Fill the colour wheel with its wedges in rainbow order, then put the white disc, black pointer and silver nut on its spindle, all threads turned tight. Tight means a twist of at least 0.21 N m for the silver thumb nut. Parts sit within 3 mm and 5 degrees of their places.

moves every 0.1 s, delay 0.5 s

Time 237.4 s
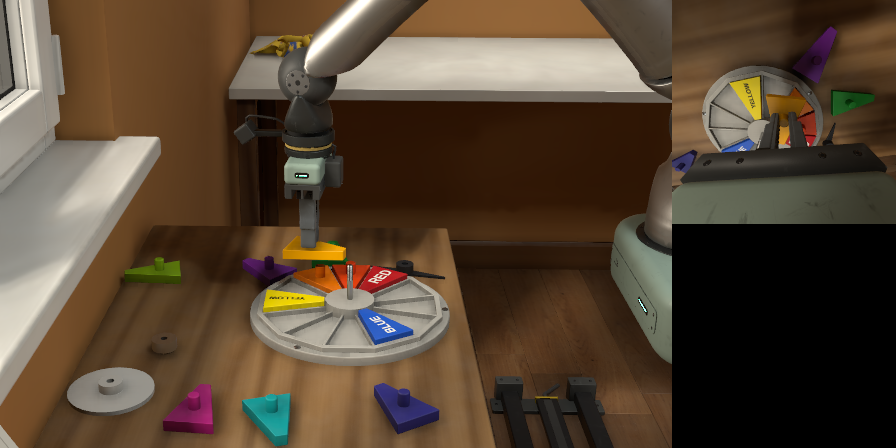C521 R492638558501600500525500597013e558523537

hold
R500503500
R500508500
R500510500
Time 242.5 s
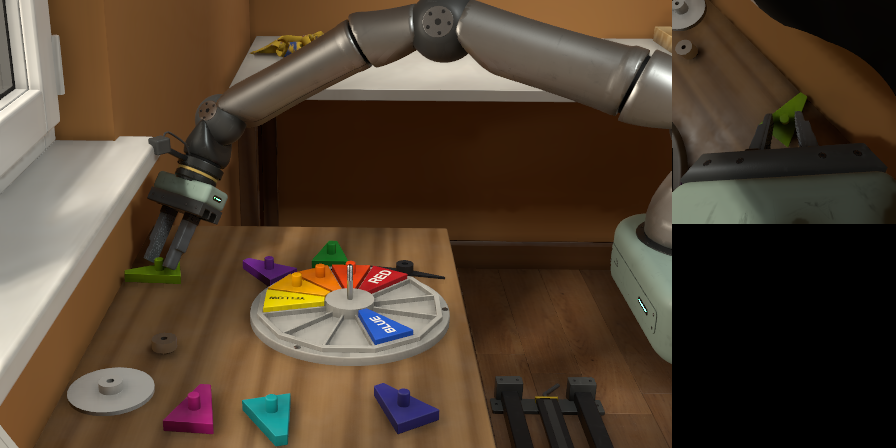C521 R438650576463581455423500564031e541565586

R505494500500506500500
R512488498500513500500
R519486493500522500500
R523489487500531500500
R526490483500537500500
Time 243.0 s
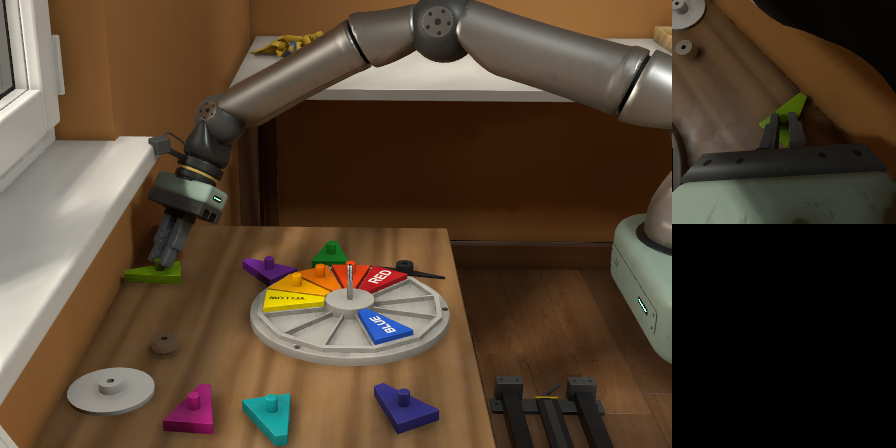C521 R438650576463581455423500564013e541565586

R527493481501540499500
R523496482501536499500
R518497485500529499500
R516499488500525499500
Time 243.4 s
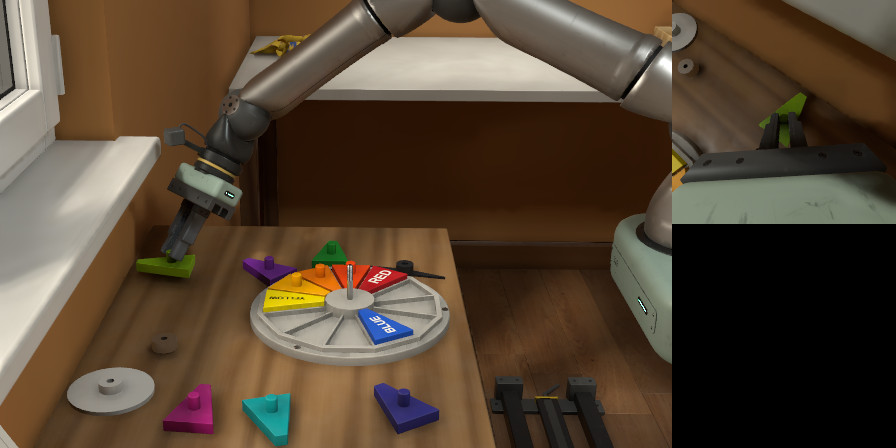C521 R444646573452581466442500582013e546551586

R515499487501524500500
R513499487501522500500
R511499489500520499500
R511499489500519500500
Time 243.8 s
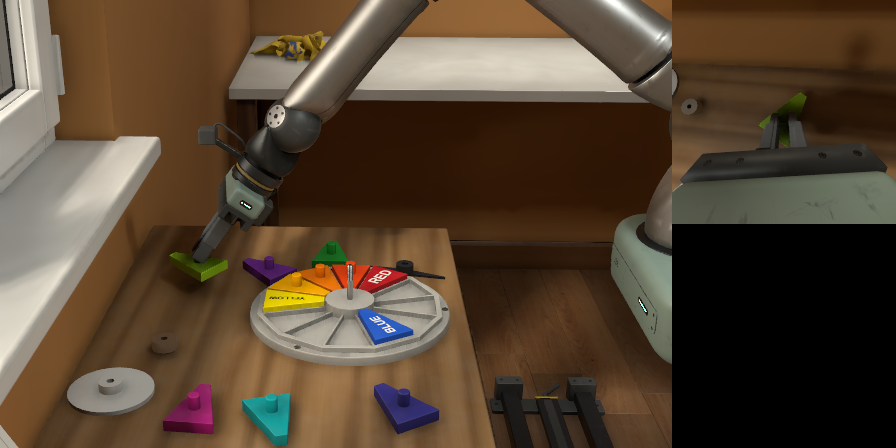C521 R455643565441581497494500600013e552531568

R511499487501520500500e513530416
R513500486501524499500e517544412
R515499484501527499500e521557415
R517498482501530500500
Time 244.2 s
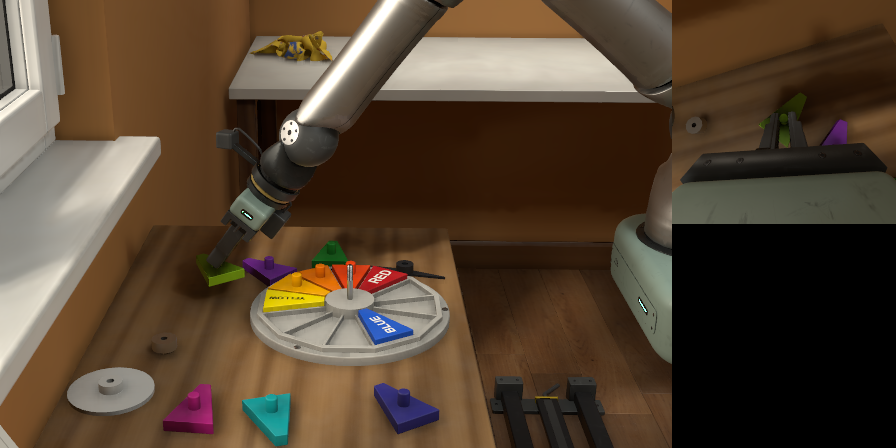C521 R462642560444581517530500596013e554528539

R520498479501536500500
R523499477501541500500
R525500477501542500500
R525501478500542500500
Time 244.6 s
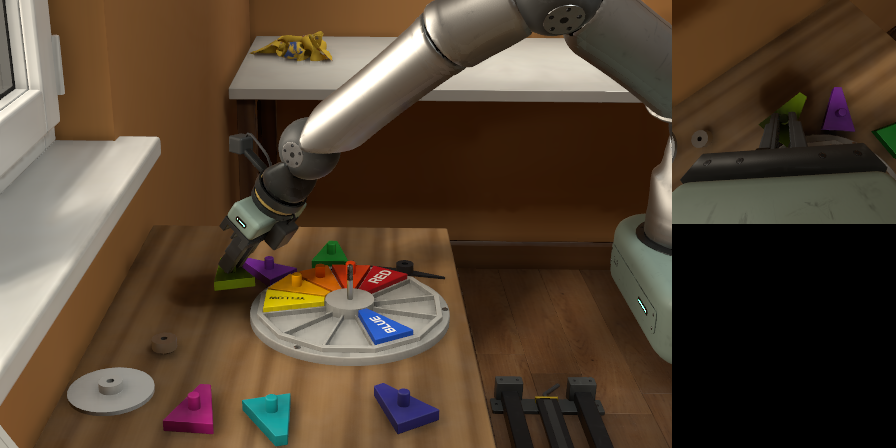C521 R468641554456582537565500576013e561546494

R524503478500542499500e491527503
R522504481500539499500e485519509
R518504487500530499500e487512509
R512504493499519499500
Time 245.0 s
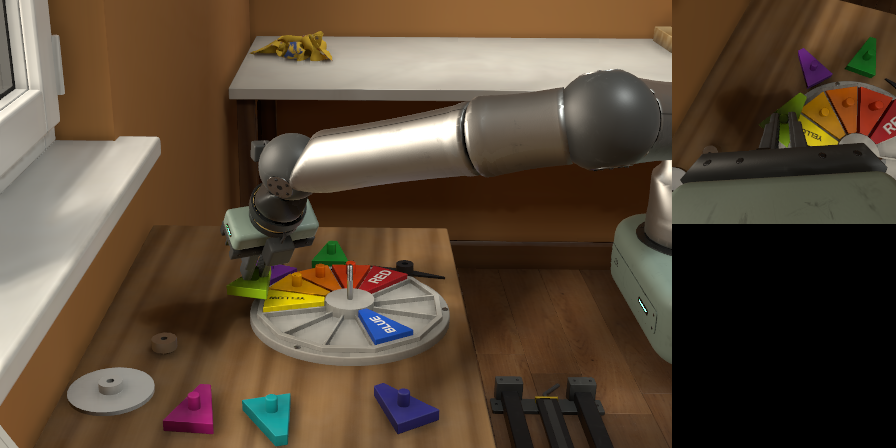C521 R478640544483581556596501527013e569573475

R505503497499509499500
hold
R501501501
R500501501500500500500
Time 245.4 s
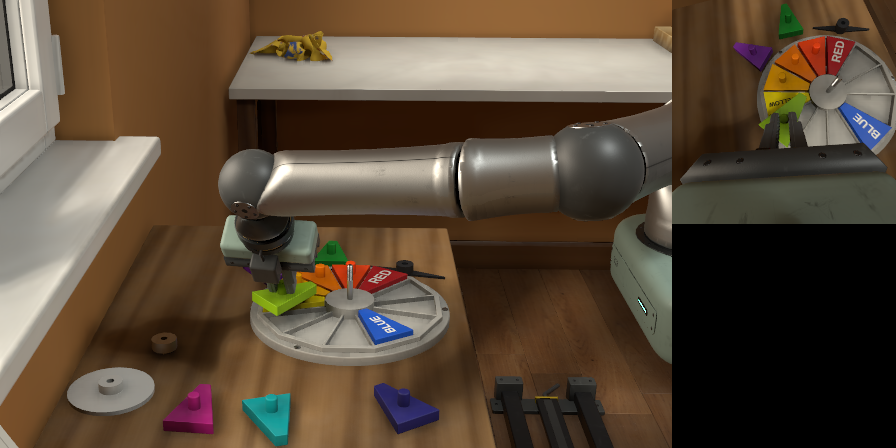C521 R487641536513581558597501476013e566581476

R500501500
R500505500
R501509501
R500511501
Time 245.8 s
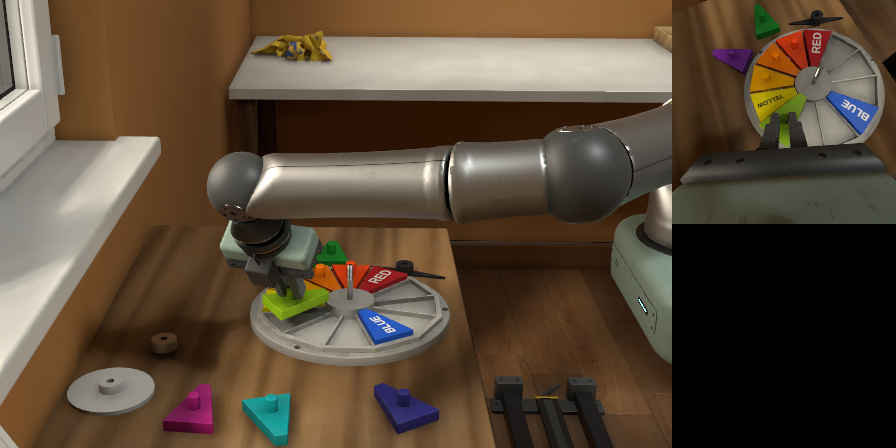C521 R489642534521581555594500465013e563582478

R500510500
R500507500
R500504500
R500502500
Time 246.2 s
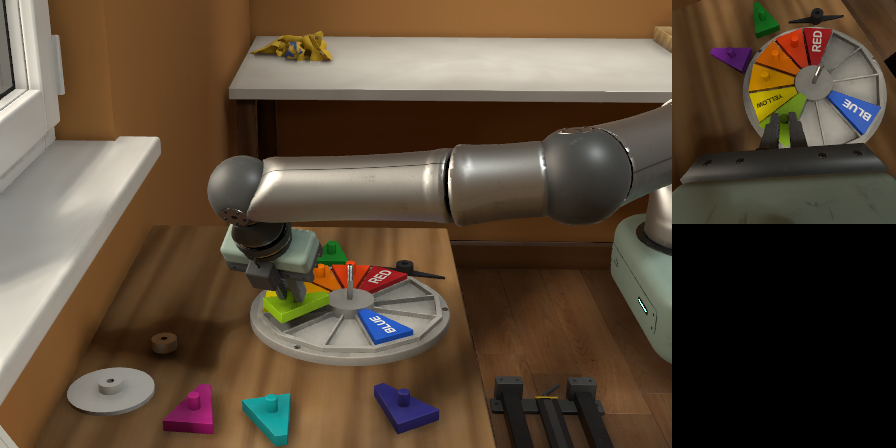C521 R489643534521581555594500465013e563583478

hold
hold
R500501500500500500518
hold
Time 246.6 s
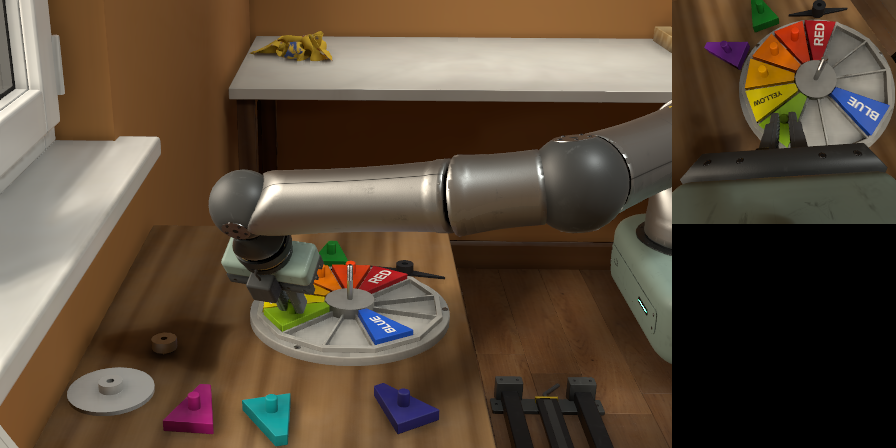C521 R489647535521581555594500465013e563585478

hold
hold
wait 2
R500495505498498501500
R502490512495495502500
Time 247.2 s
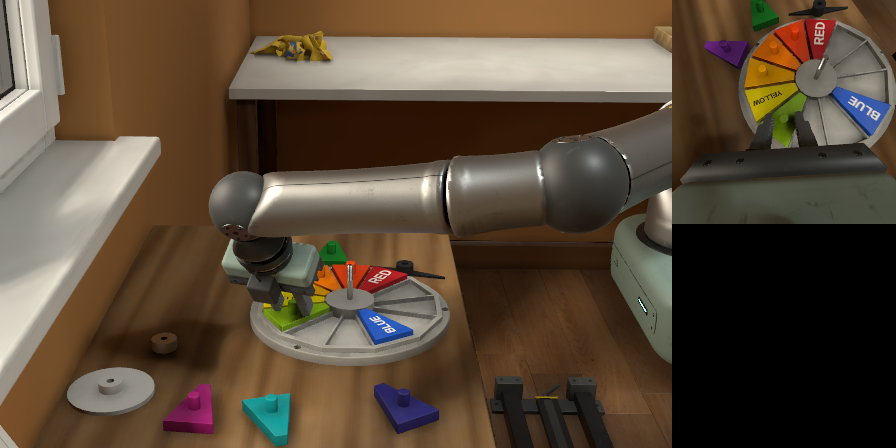C521 R489648535521581555594500465031e563585478

R505489525491491502500
R507490537487488503500e501466505
R510492547484486503500e495459514
R512494552484484503500e488452526
R512496554484484502500e482451538
R512497553484484501500e477456549
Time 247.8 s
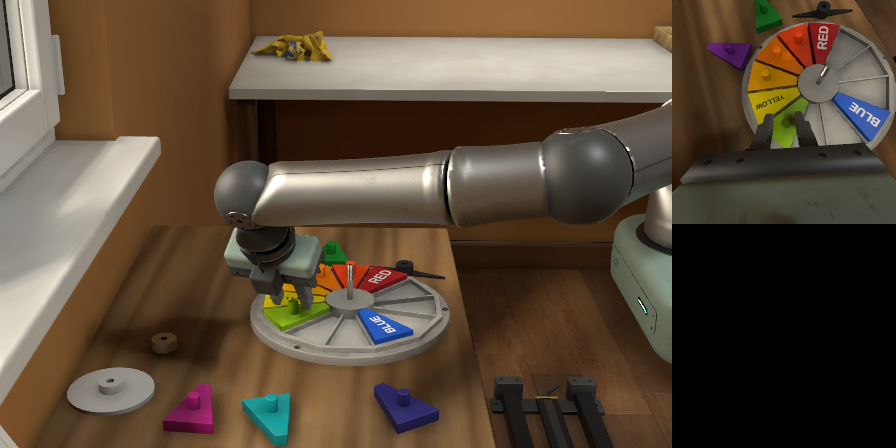C521 R490645537518583553595500468031e564582477

R511500551484485499500e475463557
R511502548485486499500e476473559
R509503542488488499500
R507505533490490498500
